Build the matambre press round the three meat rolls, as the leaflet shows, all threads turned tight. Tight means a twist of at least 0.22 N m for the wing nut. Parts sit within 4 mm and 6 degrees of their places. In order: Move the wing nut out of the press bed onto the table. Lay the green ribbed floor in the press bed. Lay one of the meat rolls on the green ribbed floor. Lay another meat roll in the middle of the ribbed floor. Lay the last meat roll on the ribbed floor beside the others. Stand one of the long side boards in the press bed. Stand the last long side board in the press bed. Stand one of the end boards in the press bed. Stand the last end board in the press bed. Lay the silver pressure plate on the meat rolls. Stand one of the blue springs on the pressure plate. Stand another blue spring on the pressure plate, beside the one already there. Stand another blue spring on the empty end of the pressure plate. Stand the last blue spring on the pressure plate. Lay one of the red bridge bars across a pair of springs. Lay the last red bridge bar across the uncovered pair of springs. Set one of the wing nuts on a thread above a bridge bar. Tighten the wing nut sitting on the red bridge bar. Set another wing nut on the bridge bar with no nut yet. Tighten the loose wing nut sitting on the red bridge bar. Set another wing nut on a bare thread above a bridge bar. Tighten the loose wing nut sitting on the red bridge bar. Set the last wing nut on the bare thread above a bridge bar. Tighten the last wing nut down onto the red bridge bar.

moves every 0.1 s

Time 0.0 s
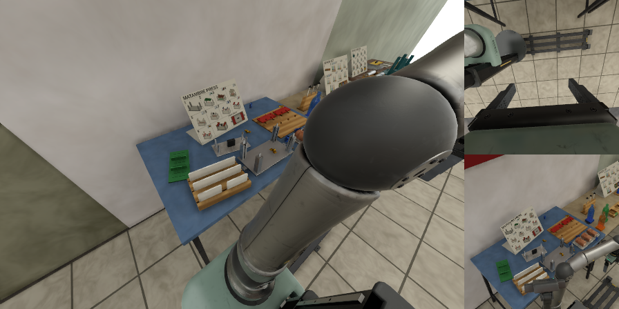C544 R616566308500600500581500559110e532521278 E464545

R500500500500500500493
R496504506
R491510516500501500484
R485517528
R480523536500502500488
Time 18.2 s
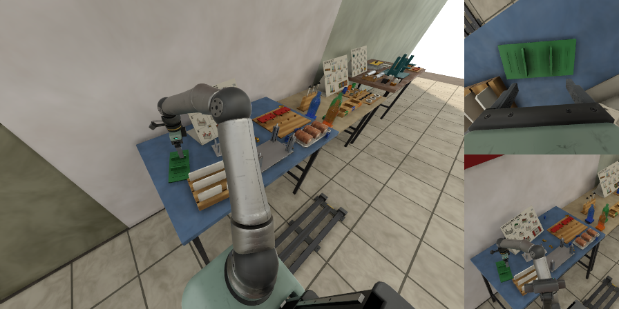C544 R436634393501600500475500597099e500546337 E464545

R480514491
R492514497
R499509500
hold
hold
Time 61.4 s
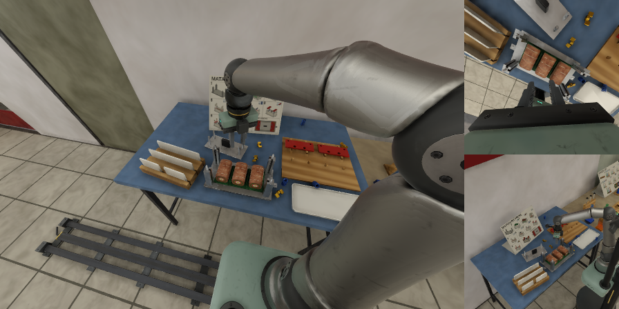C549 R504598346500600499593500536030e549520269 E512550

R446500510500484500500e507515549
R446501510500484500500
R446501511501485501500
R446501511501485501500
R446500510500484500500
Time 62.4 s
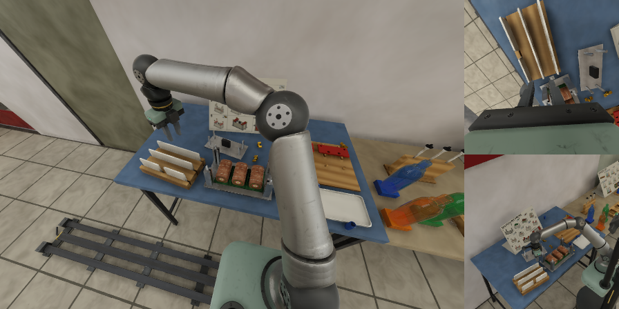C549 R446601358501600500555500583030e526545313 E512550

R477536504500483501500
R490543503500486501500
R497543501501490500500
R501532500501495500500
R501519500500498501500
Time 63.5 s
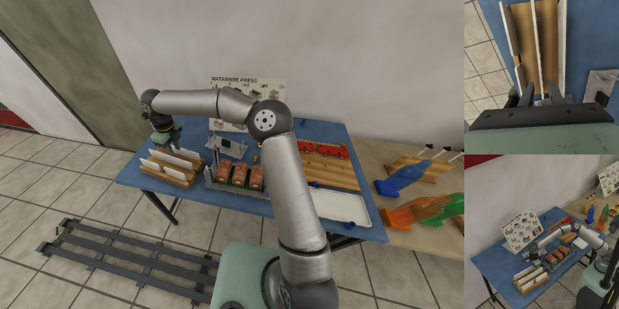C549 R442623359500600500538500593030e523553319 E512550

R500522498e501507506
R500528498e500508507
R500529499e499509507
R500525500e499508506
R500517500
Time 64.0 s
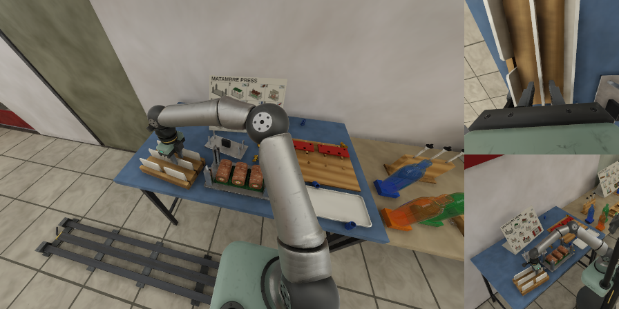C549 R442637358500600500538500593030e523558323 E512550

R500508499500499500500
hold
R500500500
R500500500500500500470
hold
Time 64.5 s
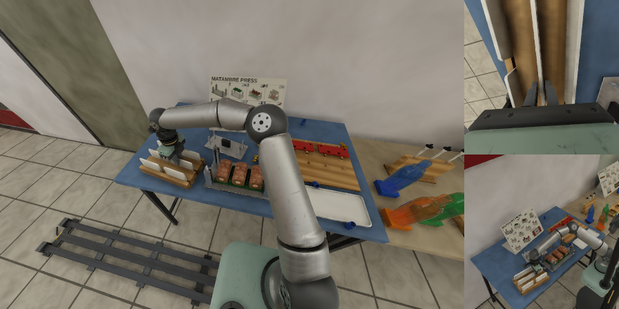C549 R442638358500600500537500593005e522558323 E512550

hold
hold
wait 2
R500487500
R500472500
R500458500
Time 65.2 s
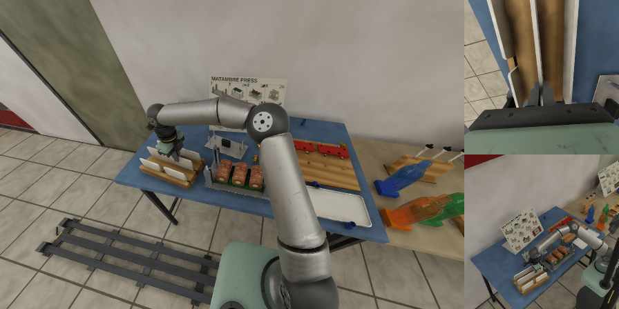C549 R442633358500600500537500593005e523556322 E512550

R500450500
R500446500500499500500e500488490
R500446500e498490491
R502448501500498500500e496490490
R505448499e497490489
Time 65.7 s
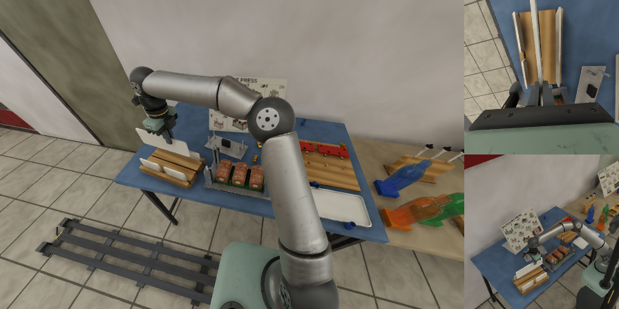C549 R442604358500600500535500594005e522550316 E512550

R517454500500498500500
R530462501500498500500
R542475500500498500500
R550488500500498500500
R553495500e545481484
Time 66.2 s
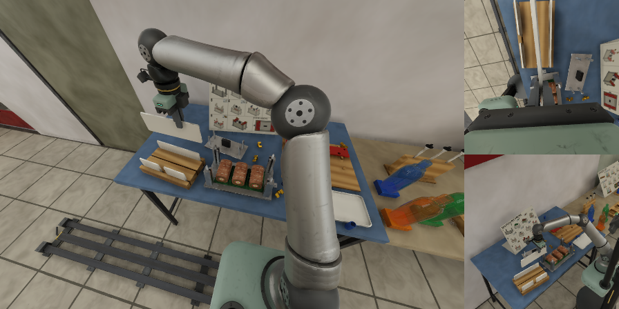C549 R460586358500600500531500595005e535540308 E512550

R553498500500499500500e543484482
R553500500500498500500e539485479
R553500499e535487477
R554500500500499499500
R553499500500498499500
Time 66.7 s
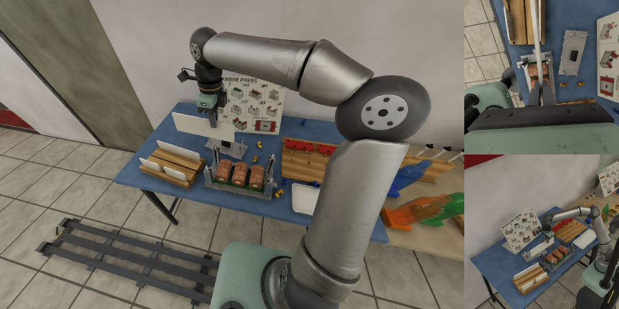C549 R490586357500600500529500596005e556531296 E512550

R553499500499498500500
R553500500499498500500e527493476
R553501500e526495477
R551505500500499500500e523497479
R540520500500498500500e520501486
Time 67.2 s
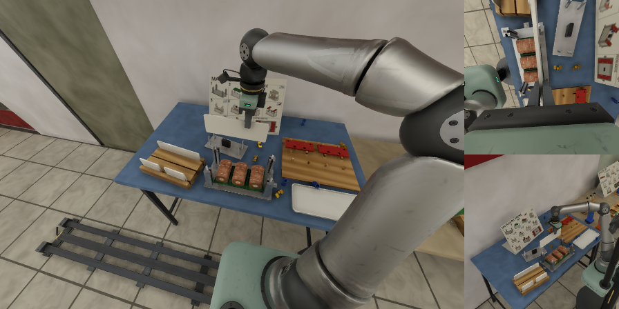C549 R519587357500600500526500597005e570528283 E512550

R526535500e517504496
R512542500500498499500e512506504
R503541499
R500530500
R500518500
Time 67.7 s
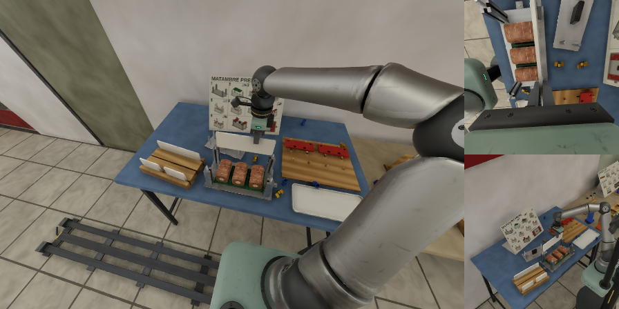C549 R526607357501600499523500597005e576531284 E512550

R500508500
hold
hold
R500499500500500501500
hold
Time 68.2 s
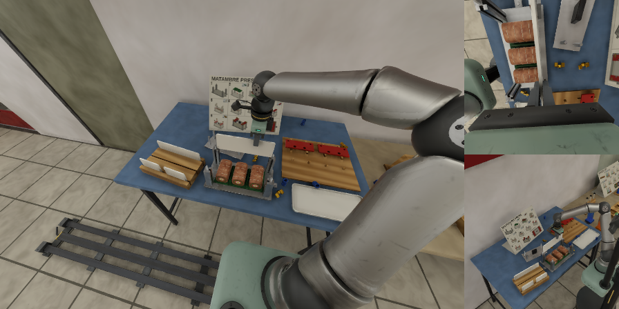C549 R526609357500600500523500597005e576531285 E512550

hold
hold
hold
R499506501
R499512501
R499514500
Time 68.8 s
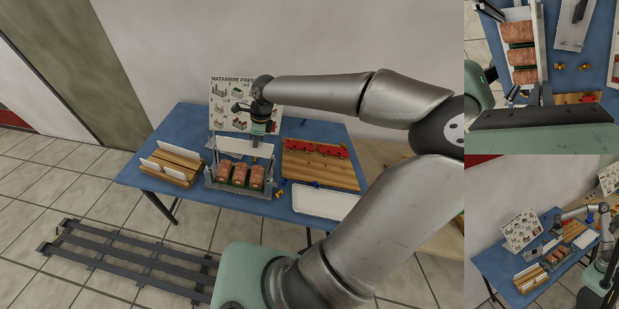C549 R525613357500600499523501597005e576532286 E512550

R500512500501500500500
R500507500
hold
hold
hold
R500509500
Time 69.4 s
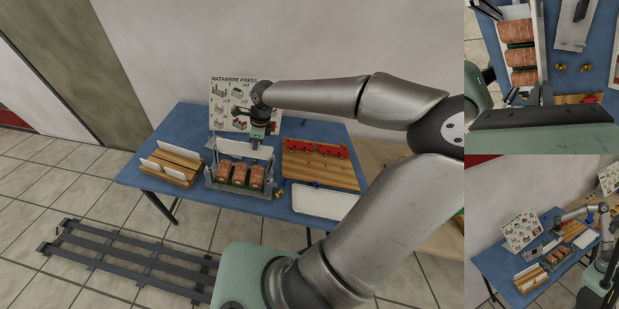C549 R525615357500600500523500597005e576532286 E512550

R500521500
R500531500
R500535500e505511516
R500533500e505511516
R500528500e503509513
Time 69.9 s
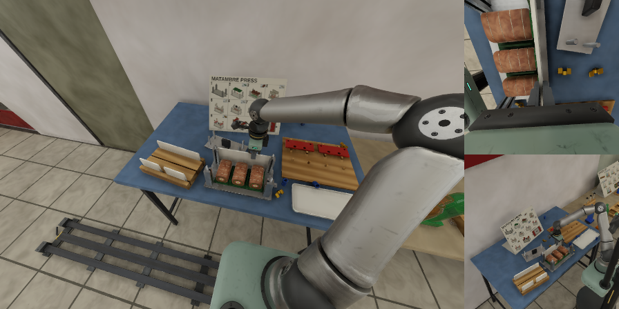C549 R525631357500600500523500597005e578536293 E512550

R499519500
R500512500
R500505500
hold
hold
R500501500500500500517
